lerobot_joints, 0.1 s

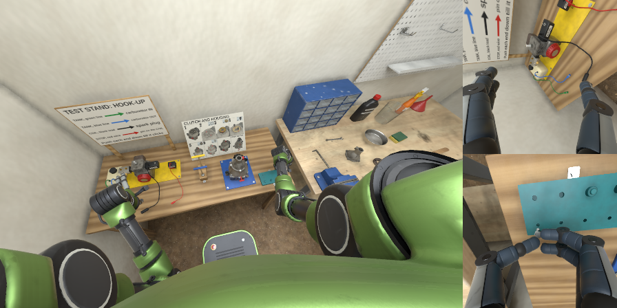R joints 21 14 60 -42 -64 -95, 499 -449 873, 0 0 -100, -1 100 0, 0, tips 0 -9 129, 12 9 131, -12 8 130. L joints 26 -15 135 0 -109 0, 424 384 1148, 69 33 -65, -58 -28 -76, 126, tips 0 75 145, 12 -74 147, -12 -74 147. Torso joints 842. Base. Head -12 58. Camera 100 -15 1834, 52 -11 -85, -21 -98 0
{"right_j1.pos": 20.5, "right_j2.pos": 14.0, "right_j3.pos": 59.6, "right_j4.pos": -42.1, "right_j5.pos": -64.0, "right_j6.pos": -95.1, "right_grip.pos": 0, "right_thumb_x.pos": 0.0, "right_thumb_y.pos": -8.6, "right_thumb_z.pos": 129.2, "right_index_x.pos": 11.5, "right_index_y.pos": 9.3, "right_index_z.pos": 131.3, "right_middle_x.pos": -11.5, "right_middle_y.pos": 7.7, "right_middle_z.pos": 129.5, "left_j1.pos": 25.7, "left_j2.pos": -15.4, "left_j3.pos": 134.5, "left_j4.pos": 0.1, "left_j5.pos": -109.3, "left_j6.pos": 0.0, "left_grip.pos": 100, "left_thumb_x.pos": 0.0, "left_thumb_y.pos": 75.2, "left_thumb_z.pos": 145.4, "left_index_x.pos": 11.5, "left_index_y.pos": -74.1, "left_index_z.pos": 146.5, "left_middle_x.pos": -11.5, "left_middle_y.pos": -74.1, "left_middle_z.pos": 146.5, "t1.pos": 842.3, "forward.pos": 0.0, "left.pos": 0.0, "turn_left.pos": 0.0, "pan.pos": -11.9, "tilt.pos": 58.1}

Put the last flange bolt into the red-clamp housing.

{"right_j1.pos": 20.6, "right_j2.pos": 13.7, "right_j3.pos": 61.1, "right_j4.pos": -41.7, "right_j5.pos": -64.9, "right_j6.pos": -96.1, "right_grip.pos": 0, "right_thumb_x.pos": 0.0, "right_thumb_y.pos": -6.8, "right_thumb_z.pos": 128.1, "right_index_x.pos": 11.5, "right_index_y.pos": 7.4, "right_index_z.pos": 130.0, "right_middle_x.pos": -11.5, "right_middle_y.pos": 8.1, "right_middle_z.pos": 129.5, "left_j1.pos": 25.6, "left_j2.pos": -15.3, "left_j3.pos": 134.5, "left_j4.pos": 0.1, "left_j5.pos": -109.3, "left_j6.pos": 0.0, "left_grip.pos": 100, "left_thumb_x.pos": 0.0, "left_thumb_y.pos": 75.2, "left_thumb_z.pos": 145.4, "left_index_x.pos": 11.5, "left_index_y.pos": -74.1, "left_index_z.pos": 146.5, "left_middle_x.pos": -11.5, "left_middle_y.pos": -74.1, "left_middle_z.pos": 146.5, "t1.pos": 842.3, "forward.pos": 0.0, "left.pos": 0.0, "turn_left.pos": 0.0, "pan.pos": -11.9, "tilt.pos": 58.1}
